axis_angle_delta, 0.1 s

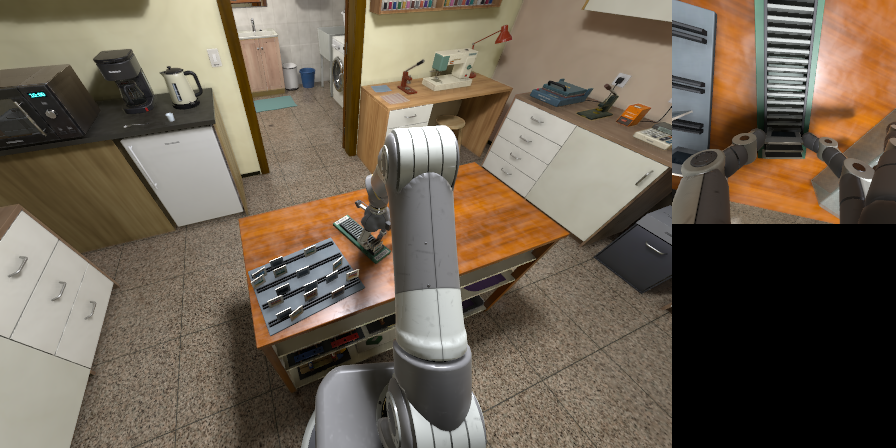R 639 -41 63, 3 -4 -100, 58 -82 5, 47, tips 0 -37 177, 30 126 156, 0 34 178, -30 126 156. Camera 20 151 831, 68 -5 -73, -7 -100 0

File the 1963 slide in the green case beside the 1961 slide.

position: 0.0 0.0 0.7; gripper: 5.1; thumb: 0.0 -0.3 0.0; index: 0.0 0.0 0.0; middle: 0.0 0.2 0.0; ring: 0.0 0.0 0.0
